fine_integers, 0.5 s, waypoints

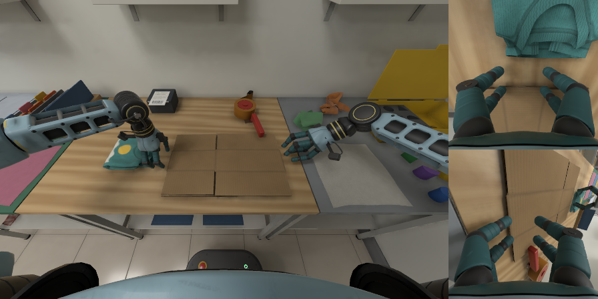R 459 -238 64, 0 70 -71, 0 71 70, 34, tips 19 -25 131, 19 25 131, -19 25 131, -19 -25 131. L 458 242 35, 0 0 -100, 100 0 0, 60, tips 18 38 131, 19 -38 131, -19 -38 131, -19 38 131. Base. Head 0 52. Camera 129 0 496, 62 0 -78, 0 -100 0
45864,-23765,6368,49,-29048,-11910,3403,1852,-2499,13090,1857,2523,13073,-1857,2481,13065,-1857,-2475,13087,45753,24203,3490,-22201,-22215,-33,5976,1846,3814,13082,1857,-3782,13110,-1857,-3786,13065,-1857,3773,13093,0,0,0,10,9001

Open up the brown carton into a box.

45899,-22916,3296,-39,-28532,-13282,3432,1852,-2482,13088,1857,2555,13079,-1857,2512,13072,-1857,-2508,13094,45746,24289,1655,-22208,-22237,-72,6043,1846,3843,13070,1857,-3841,13123,-1857,-3824,13066,-1857,3810,13094,-2,22,1,12,9003
